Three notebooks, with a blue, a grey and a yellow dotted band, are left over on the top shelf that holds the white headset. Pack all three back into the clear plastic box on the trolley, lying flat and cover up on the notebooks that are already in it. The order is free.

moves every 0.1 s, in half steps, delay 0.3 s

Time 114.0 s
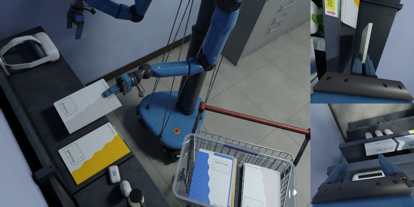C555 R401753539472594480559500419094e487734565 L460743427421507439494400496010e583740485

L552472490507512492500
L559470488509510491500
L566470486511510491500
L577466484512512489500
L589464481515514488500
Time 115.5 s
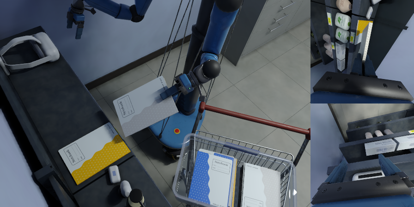C555 R401753539472594480559500419094e487734565 L524722411418547467463413467010e585739496

L598528446503470492500
L597534444501466492500
L593542442499464491500
L590546444499464491500
L588548445498462493500
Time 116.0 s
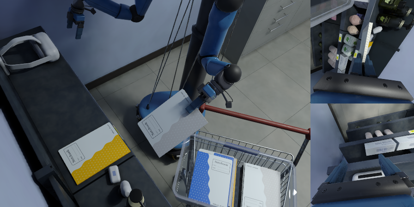C555 R401753539472594480559500419094e487734565 L550727397432555452465417456010e582740491

L585550446497462491500
L580554449497462491500
L577556452497462491500
L574558455497464491500
L569560458497466491500
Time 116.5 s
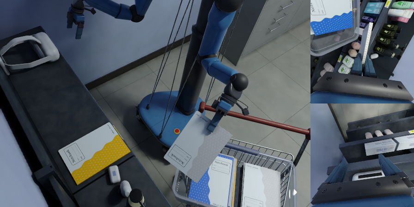C555 R401753539472594480559500419094e487734565 L576741381459558430475419447010e581740492

L556558466496472492500
L540552475497478495500
L521534488499488497500
L506512496
L500502500
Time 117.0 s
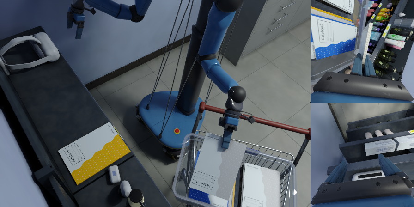C555 R401753539472594480559500419094e487734565 L591755371483558421483419444010e581740493

hold
L500502500
L499514497
L498528493
L499542491
L499548491
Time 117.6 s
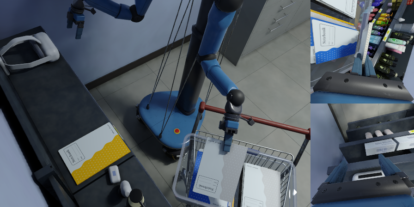C555 R401753540472594480559500419094e487734565 L593758370486559420485419443010e581740493

L497546491
L497540495501500498520
L503540509508500496500
L506544525516500495540
L507548530520500496540
